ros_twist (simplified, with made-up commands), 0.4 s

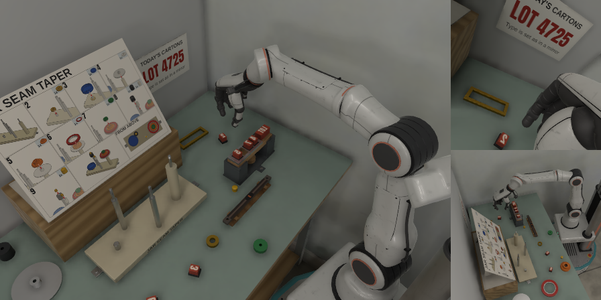R 674 -7 128, -1 6 -100, 100 -6 -1, 27, tips 22 33 177, 21 101 178, 9 62 105, -14 57 94, -31 56 84. Camera -52 585 920, 55 -44 -71, -63 -78 -1

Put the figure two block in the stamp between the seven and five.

twist: {linear: {x: 0.047, y: 0.004, z: -0.101}, angular: {x: -0.12, y: 0.02, z: -0.10}}
gripper: {position: 0.027}
thumb: {thumb_x: 0.000, thumb_y: 0.000, thumb_z: 0.000}
index: {index_x: 0.000, index_y: 0.000, index_z: 0.000}
middle: {middle_x: 0.000, middle_y: 0.000, middle_z: 0.000}
ring: {ring_x: 0.000, ring_y: 0.000, ring_z: 0.000}
little: {little_x: 0.000, little_y: 0.000, little_z: 0.000}
